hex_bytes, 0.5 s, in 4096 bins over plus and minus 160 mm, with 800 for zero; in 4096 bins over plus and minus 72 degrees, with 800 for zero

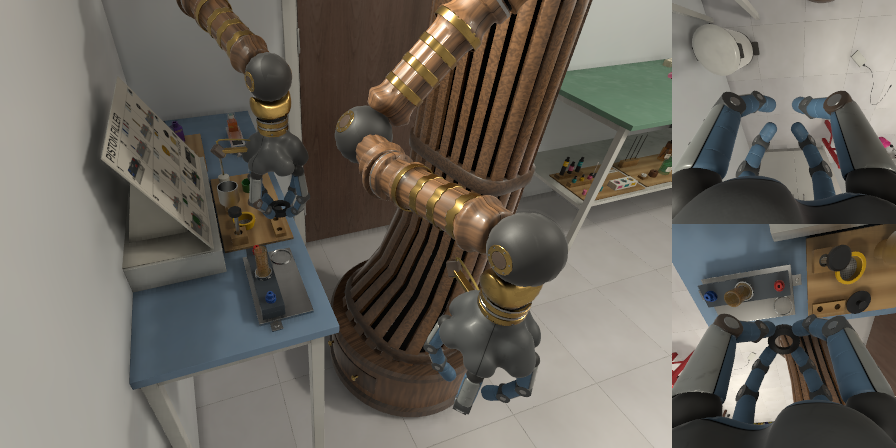R -115 546 734, 0 100 1, 56 -1 83, 41, tips 0 -30 178, 30 0 179, 0 30 178, -30 0 179. L 216 589 342, 0 100 2, 49 -2 87, 40, tips 0 30 179, 30 0 179, 0 -30 179, -30 0 179. Base. Camera 1514, 1 63 77, 100 -2 0

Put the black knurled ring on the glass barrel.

72B41F7E37FB80450BDE38008008008008008008008008008008008007FC7FD803800800800CB4800800800800800800800800800800800800800800800
